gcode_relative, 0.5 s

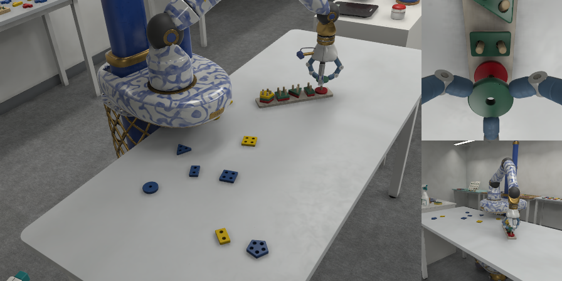R 276 507 55, -1 0 -100, -48 88 0, 41, tips 0 -29 132, 24 14 131, -24 13 131. Base. Camera 1133 -716 833, -64 51 -57, 66 75 -7

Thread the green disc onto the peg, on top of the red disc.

G91 G1 X0.0 Y-0.1 Z-5.4 A0.0 B0.0 C0.0 S25.6
